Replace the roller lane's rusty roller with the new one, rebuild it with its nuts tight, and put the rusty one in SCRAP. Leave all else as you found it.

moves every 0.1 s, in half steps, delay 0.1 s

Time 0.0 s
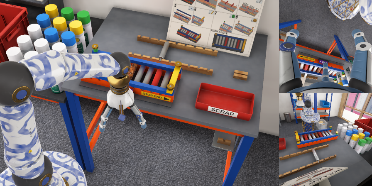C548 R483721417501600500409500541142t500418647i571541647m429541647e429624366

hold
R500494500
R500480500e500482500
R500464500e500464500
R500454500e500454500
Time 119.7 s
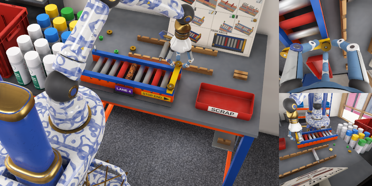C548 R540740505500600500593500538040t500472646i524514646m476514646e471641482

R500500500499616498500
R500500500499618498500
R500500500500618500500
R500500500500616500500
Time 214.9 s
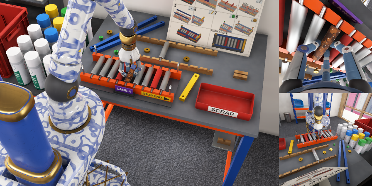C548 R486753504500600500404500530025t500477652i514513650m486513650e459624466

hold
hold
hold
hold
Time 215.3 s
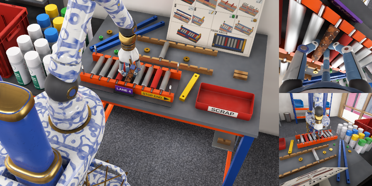C548 R486754505500600500404500529020t500475652i510510646m490510646e459624466

R499484498
R499466498
R500470500
hold
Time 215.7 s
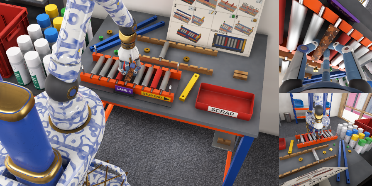C548 R486751504500600500404500529020t500474653i511510646m490510646e457623464

hold
hold
R500478500
R504458502
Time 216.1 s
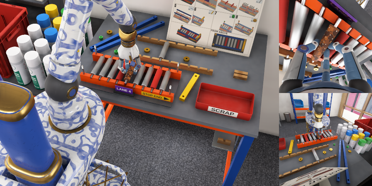C548 R486749504500600500404500529020t500474653i511510646m490510646e457622464

R514456510
R526466521
R544480536
R559492547
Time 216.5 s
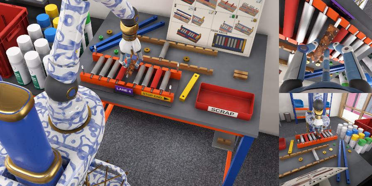C548 R487742506500600500404500529020t500474653i511510646m490510646e455621460

R572502560
R582508568
R590510572e550556556
R592512575
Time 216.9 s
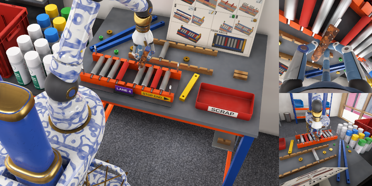C548 R503741519499600499404499529020t500474653i511510646m490510646e464628469

R592512575
R591512574
R584512567
R574516559
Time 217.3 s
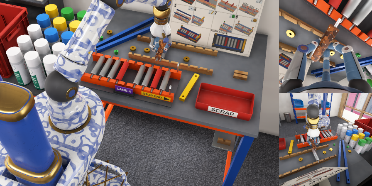C548 R522743535499600499404499529020t500474653i511510646m490510645e475643481

R559524547
R541528532
R521524517
R507518507
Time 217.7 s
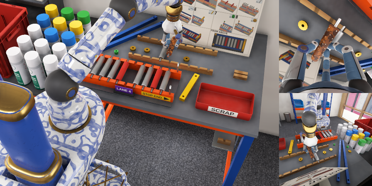C548 R534747544499600499404499529020t500474653i511509646m490510645e483660488

R502508503
hold
hold
hold
